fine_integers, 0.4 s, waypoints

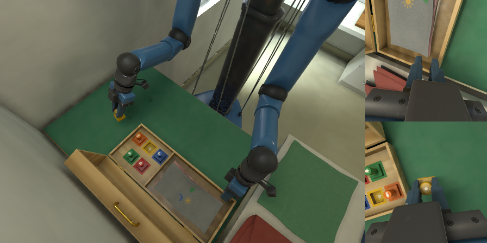R 594 -195 127, 42 -8 -90, -17 -98 1, 22. L 569 323 94, 37 0 -93, -93 1 -37, 18. Base. Camera 757 223 804, -39 -25 -89, -63 78 6
59374,-19500,12666,30067,-2580,6811,2168,56918,32264,9354,-20080,20232,-3811,1758,0,0,0

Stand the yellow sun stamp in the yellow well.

60220,-3567,11884,30619,291,6952,3,56925,32277,9339,-20083,20236,-3823,1758,5,-9,0
